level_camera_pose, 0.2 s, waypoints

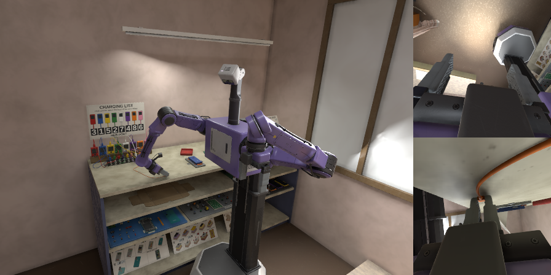R -243 734 1488, 62 64 45, -58 0 81, 11. L 174 404 775, 0 100 0, -51 0 86, 94. Base. Camera 753, 1 30 95, 100 -4 0
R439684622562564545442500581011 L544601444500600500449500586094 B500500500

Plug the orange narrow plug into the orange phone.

R439674623562564545442500581000 L543601444
